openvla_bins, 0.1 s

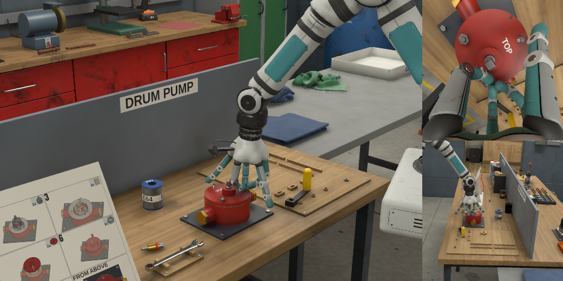R 90 128 1635, -7 92 37, 62 -26 74, 9, tips 0 -11 133, 98 -32 141, 8 11 133, -8 11 133, -101 -33 139. Base. Camera 1613, -1 -94 -35

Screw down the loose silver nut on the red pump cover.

128 128 128 128 128 128 0 128 125 130 128 128 128 130 130 130 126 130 130 128 128 128 128 128 128
